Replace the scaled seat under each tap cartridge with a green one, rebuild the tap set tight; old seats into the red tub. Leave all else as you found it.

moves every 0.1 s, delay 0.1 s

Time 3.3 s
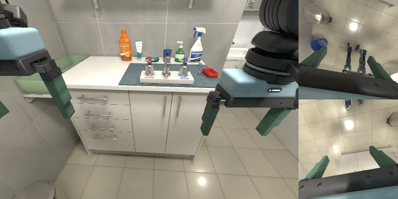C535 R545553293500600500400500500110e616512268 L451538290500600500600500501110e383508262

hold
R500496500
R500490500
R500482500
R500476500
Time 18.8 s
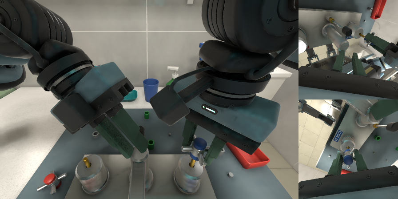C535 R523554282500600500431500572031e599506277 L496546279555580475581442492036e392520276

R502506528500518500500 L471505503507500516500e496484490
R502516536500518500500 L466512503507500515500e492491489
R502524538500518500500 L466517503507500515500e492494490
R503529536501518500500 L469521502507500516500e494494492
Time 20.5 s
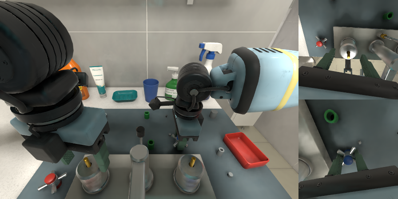C535 R525587310500600500500500600031e597521286 L470562281500600500599500484068e393511273

hold
L501500500
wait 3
R501503500500500500513
hold
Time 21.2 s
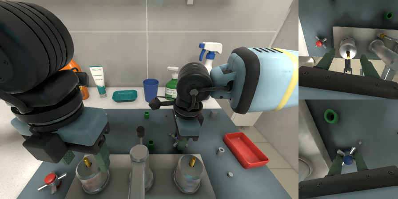C535 R525587310500600500500500600035e597521285 L471562281500600500599500484068e393511273

hold
hold
R500494499
R500484499
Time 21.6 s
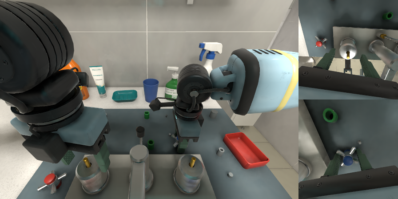C535 R526587310500600500500500600044e597520285 L471562281500600500599500484068e393511273

R500473499500503500500
R500465497500508500500
R499461492500513500500e499477490
R499461487499516500500e499475488
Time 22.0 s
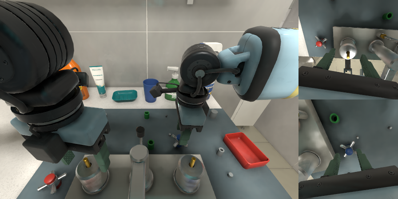C535 R525573308500600500512500599044e597513282 L471562281500600500599500484068e393511273

R498464481499517500524e500478488
R498469475500518500500e503487491
R498476470500518500500e504492493
R497484465499518500500e504496495
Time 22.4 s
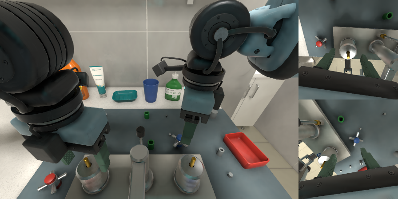C535 R524559298500600500538500592068e599506278 L471562281500600500599500484068e393511273

R497493463500517500500e503499497
R497504465500517500500e503505501
R498511473499518500500e502508504 L500500500
R499515485499518500500
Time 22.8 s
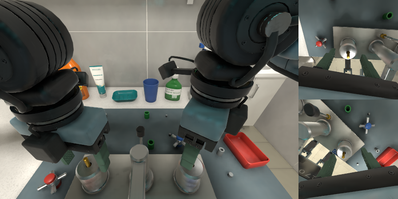C535 R523559283500600500561500579068e600507278 L471562281500600500599500484068e393510273

R499512494500514500500
R499506498
hold
R500500500499500500500
